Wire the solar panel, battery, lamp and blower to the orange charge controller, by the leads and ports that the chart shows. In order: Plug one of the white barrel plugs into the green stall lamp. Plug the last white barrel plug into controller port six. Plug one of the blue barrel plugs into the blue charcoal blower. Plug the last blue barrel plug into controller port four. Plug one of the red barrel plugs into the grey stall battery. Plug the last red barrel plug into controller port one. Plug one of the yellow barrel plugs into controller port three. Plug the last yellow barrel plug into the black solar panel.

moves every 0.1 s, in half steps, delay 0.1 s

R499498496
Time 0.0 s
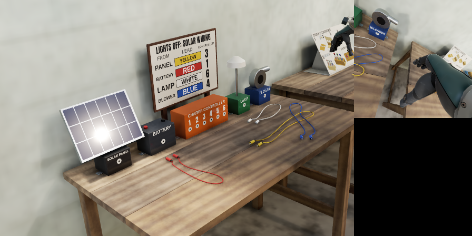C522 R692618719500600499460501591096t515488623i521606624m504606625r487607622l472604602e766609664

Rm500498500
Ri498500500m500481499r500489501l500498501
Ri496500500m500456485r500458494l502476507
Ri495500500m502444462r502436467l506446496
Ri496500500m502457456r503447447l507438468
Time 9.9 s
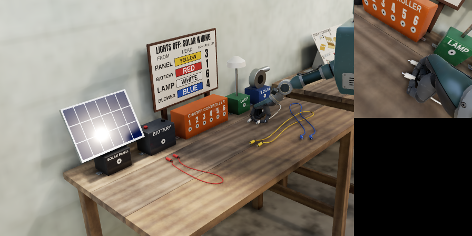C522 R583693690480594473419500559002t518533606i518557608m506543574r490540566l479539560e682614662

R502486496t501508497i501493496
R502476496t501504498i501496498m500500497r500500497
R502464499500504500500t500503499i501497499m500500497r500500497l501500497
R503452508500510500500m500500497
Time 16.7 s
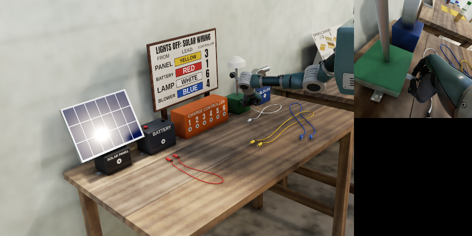C522 R576683724477594524580503561000t516536606i519556609m506545563r490543556l478542551e636628651

R506496491
Rt504516491i503484489m500501499
hold
Rt504518489i504482487
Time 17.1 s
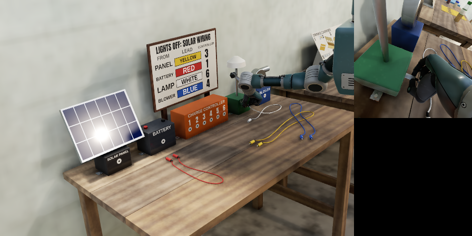C522 R576683723477594524579503561000t518535606i519556609m506545563r490543556l478542551e638629652

Rt503520488i504481486
Rt502515492i503485490
Rt501505497i501495497
Rt500499500i500501500
R504498495t500499500
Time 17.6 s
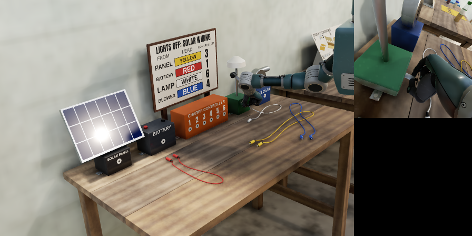C522 R576683723477594524579504561001t518535607i519556609m506546562r490543556l478542551e638629652

Rt500498500i500502500
Rt500497501i500502500
Rt500494500i500507500m500499502r500499501l500499501
Rt499492500i499509499m500498506r500499502
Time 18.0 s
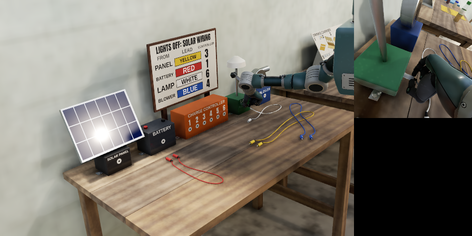C522 R577683723477594524579503561004t519533607i518558609m506546562r490543556l478542551e638629652

Rt499496499i499507499m500498507r500498506l501498505
Rm500498508r500499504l501499503
Rm500500506l501499506
R502496496t500501500r500498503
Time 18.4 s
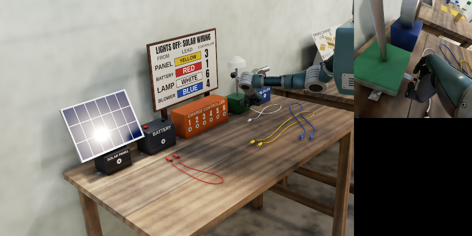C522 R577683723477594524579503561013t518527606i518566608m506543569r490541561l478540554e638629652

R504496495m500501502r500498503l500499504
R504494495r500499503l500500502
R505490494m500500501r500500502
R510480487
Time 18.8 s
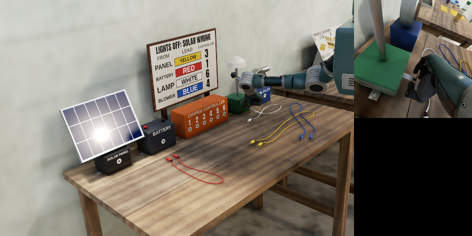C522 R577682722477594524579503561013t518527606i517567608m506544573r490539564l478539559e639629652

R514470482r500501502
R518464477500492500500
R518464474500482500500
R513472478500466500500
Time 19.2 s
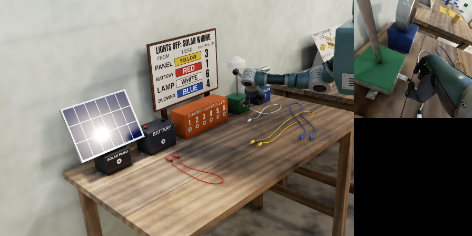C522 R579677719477594524578503562013t518527606i517567608m506543574r490540566l478539559e644630652

R507482482500452500500
R502490486500442500500
R500494487500438500500e570480517
R499494488500438500500e569472518
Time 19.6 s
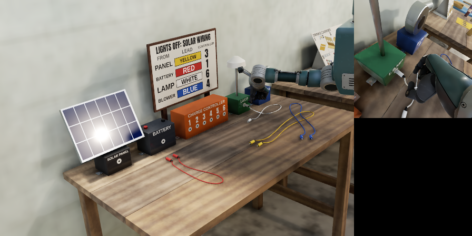C522 R581673716471594516555503583013t518528606i517567608m506543574r490540566l478539559e658630654

R499496488502438499500e563470518
R498498487502438499500
R498498487501438502500
R498498484500438503500
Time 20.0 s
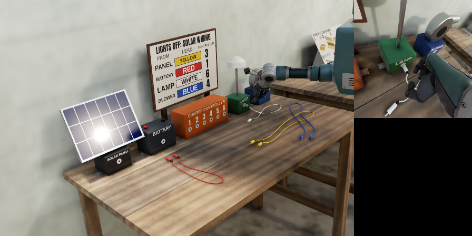C522 R580673713468595502514502599013t518528606i517567608m506543574r490540566l478539559e671624658

R498500484501438502500
R498502484501436502500
R497506482500436500500
R496510481500438500500
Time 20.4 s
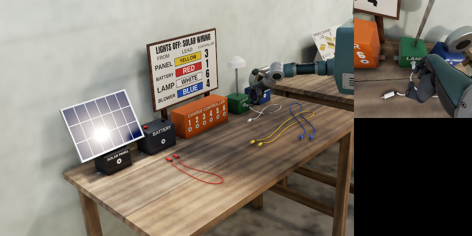C522 R580673709469594488470502595013t518528606i517567608m506543574r490540566l478539559e679617661

R493514478501438502500
R494522472500440503500
R496528471501446504500
R495526474502458503500
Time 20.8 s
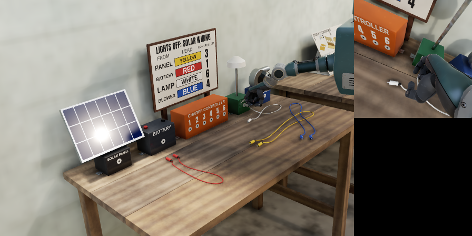C522 R579676705477594476432502573013t518528606i517567608m506543574r490540566l478539559e680612664

R496520478501472502500
R498510487501486502500
hold
R500500497500500500500
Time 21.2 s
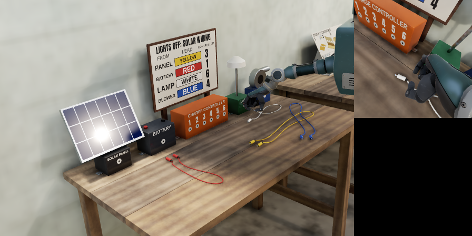C522 R578681701481594472418500557013t518528606i517567608m506543574r490540566l478539559e677614663

hold
R499500496
R497506492
R490514487500502500500
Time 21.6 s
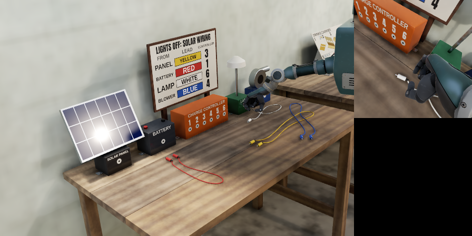C522 R578681701481594472418500557013t518528606i517567608m506543574r490540566l478539559e677614663

R482528483500504500500
R477536480500506500500
R481538482
R489532488500502500500
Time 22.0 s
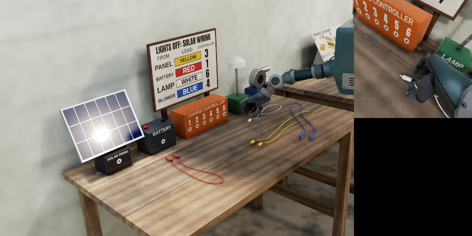C522 R574688698480594472419500559013t518528606i517567608m506543574r490540566l478539559e674618662

R498524494
R499518496l501499501
R500512497
R500506497
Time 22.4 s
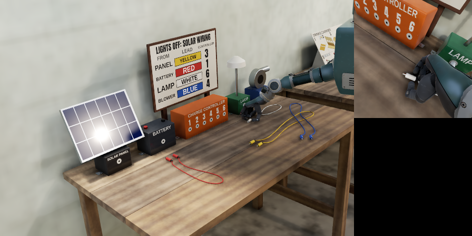C522 R573693697480594472419500559013t518528606i517567608m506543574r490540566l479539560e672621660

hold
Rt499500500
hold
Rl500500499
R502504496t499503500i500497500
Rt499505500i500495500
R502506496
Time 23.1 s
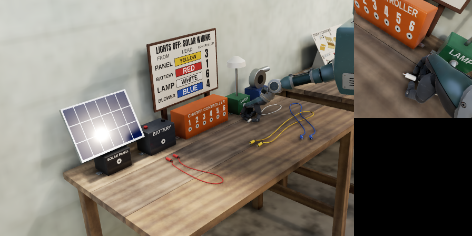C522 R573693697480594473419500559011t518528606i518565607m506543574r490540566l479539559e671621660

R500504497i501495501
Ri501496501
R501502494i501495501
Rt500502501i500495500
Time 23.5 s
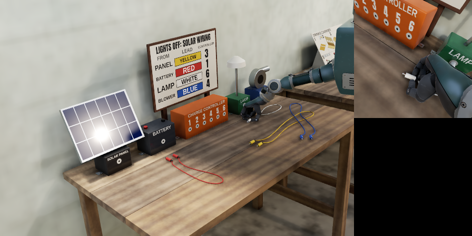C522 R573693698480594473420500559004t518532606i519560608m506543574r490540566l479539559e671621660

Rt500503501i500495500
R504502495499500498500t501500500i500498499
R502498496t501504498i501495497m500500499r500500498l500501499
R502492496t501507496i502492495m500500497r500500497l500500497
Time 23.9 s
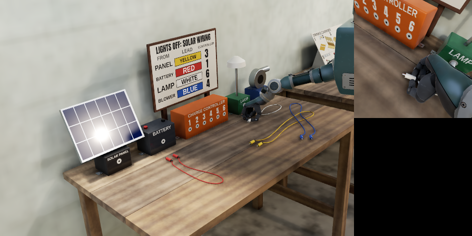C522 R573693697480594472420500559002t518533606i519557608m506543574r490540566l479539559e671621660

R502482496l501500497
R502470496500502500500t500504498i500495498m500500497r500500497l501500497e510482510
R499462496500508500500t500503499i500496498m500500497r500500497l501501497
R496460495500516500500m500500497
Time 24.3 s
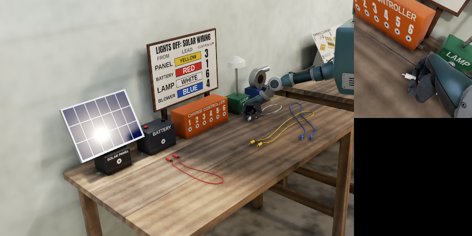C522 R574689697480594472420501560001t518534606i519556608m506544570r490540562l479539556e673619661

R496468491499530498500i501496498m500500497r500500497l500500498
R494474489498542497500m500500497l500501498
R493480488496550498500i501495498m500500497r499501498
R489484488497554500500t501505498m500500497r499501498
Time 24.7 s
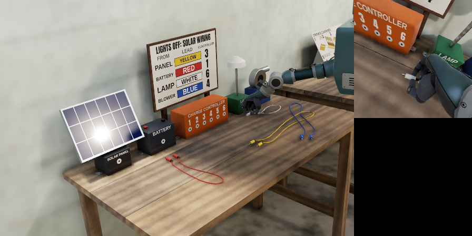C522 R572683696476594476436503577001t517534606i519556608m506544567r491540559l479540553e676617661

R489486486499556498500i501494497l500501499
R489484488499556498500t501507497i501493496m500501498r500501498
R489484488497556500500i501492495l500501499
R489488486496556498500t501508496
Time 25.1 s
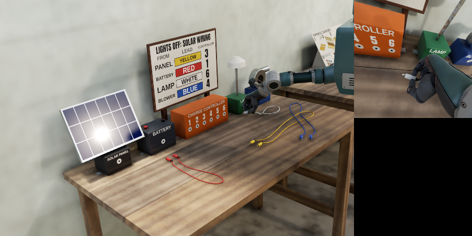C522 R570680694468594486470504595001t517534606i519556608m506544564r490541557l479541552e674625656

R488488484496554498500m500501499r500501499
R485488484496554498500
R484490482494554499500r500501499e440528477
R483492480496556501500e435524476
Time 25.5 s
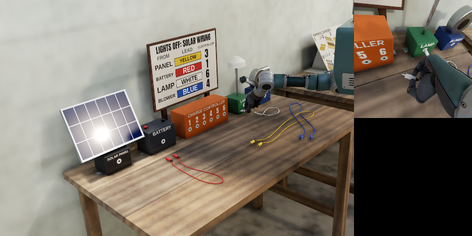C522 R567678692465594496509507599001t517535606i519556608m506545563r490542557l478542551e665633651

R483496480496556501500e431522474
R480498480494554499500
R479502478493554500500
R473506478492552503500
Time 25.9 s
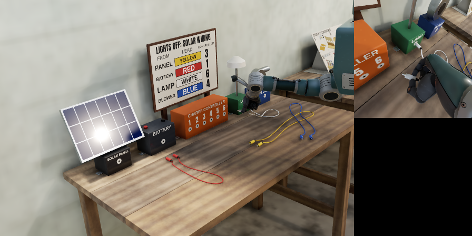C522 R563677689465594506546511588001t517535606i519556608m506545563r490543556l478542551e651637645

R469514478494548505500
R464518485495542504500t501507497i502493496
R462520499497530502500t501504499i501496498l500500499
R462518513497516502500t501503499
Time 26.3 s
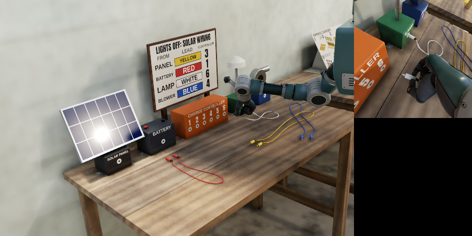C522 R557680686466593514572516568001t517535606i519556608m506545563r490543556l478542551e636639638

R472512519500506503500m500499501l500500501
R482506516t500504498l500500501
R493502508
R498498501500500500500r500500501
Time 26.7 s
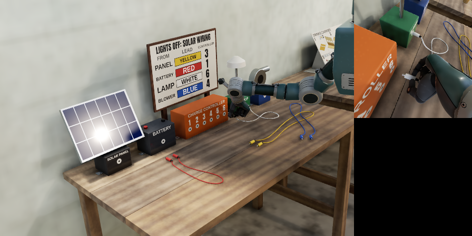C522 R551683690465593515575518564001t517534606i519556608m506545563r490543556l478542551e627637637

hold
Rt501503498
R499498498
R494500505500504500500
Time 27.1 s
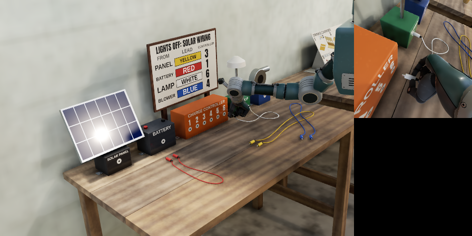C522 R551683690465593515575518564001t517534606i519556608m506544564r490543557l478542552e626636637

R490498510500508500500
R488498511499510498500
R488498511499510498500
R490498510499508498500
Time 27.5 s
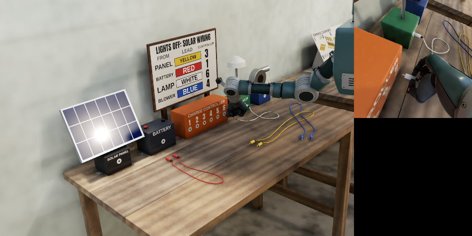C522 R549683693467593516578518560001t518534606i519556608m506544564r490543557l478542552e623634637

R492498509
R493498508
R493498508
R492498506
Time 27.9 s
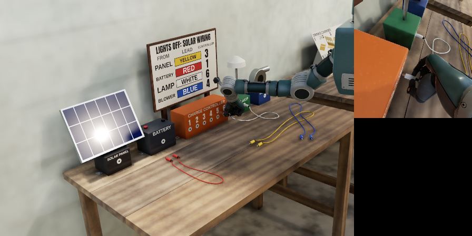C522 R547683695468593516580518557001t518534606i519556608m506544564r490543557l478542552e618631638

R494498505
hold
Rt501504498
Rt501505498i501494497r500500499
